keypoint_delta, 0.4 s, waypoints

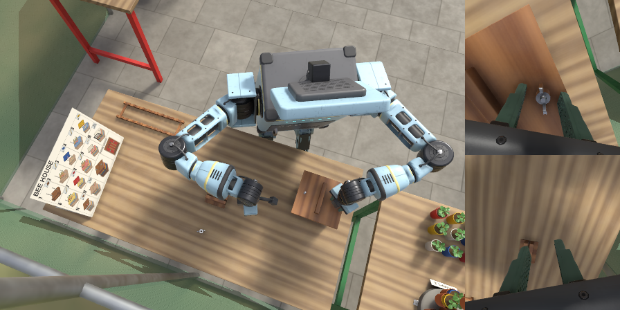R 23 1260 243, 0 100 0, 7 0 -100, 34. L 396 1383 268, -1 100 0, 52 0 -85, 44. Base. Camera 1540, -3 94 33, 100 3 0

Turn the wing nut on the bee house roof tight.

R500500501500500499500500499 L500499500530501544471500457 B500500500
